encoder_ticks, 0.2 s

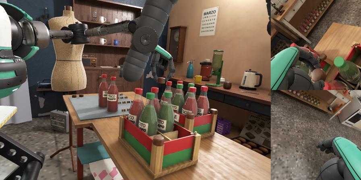R joints 69 118 -39 130 -87 73 -138, 354 -423 359, 0 1 -100, 94 -35 -1, 96, tips 15 -12 123, 21 106 124, 4 106 125, -13 107 122, -28 104 102. L joints 105 43 -90 97 73 -67 43, 578 104 278, -1 0 -100, -96 27 1, 25, tips 16 -28 124, 24 -67 125, 6 -69 125, -10 -43 56, -22 -42 51. Torso joints 264. Base. Camera 262 -520 368, 31 93 -21, 95 -31 6
2830,3389,1600,3527,1056,2880,481,96,15,-12,123,21,106,124,4,106,125,-13,107,122,-28,104,102,3241,2535,1024,3156,2881,1285,2543,25,16,-28,124,24,-67,125,6,-69,125,-10,-43,56,-22,-42,51,264,0,0,2048

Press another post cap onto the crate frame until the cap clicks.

2830,3389,1599,3526,1057,2880,481,96,15,-12,123,21,106,124,4,106,125,-13,107,122,-28,104,102,3231,2415,1031,3059,2863,1284,2555,10,17,-49,117,23,-58,123,6,-58,121,-10,-43,56,-21,-41,52,264,0,0,2048
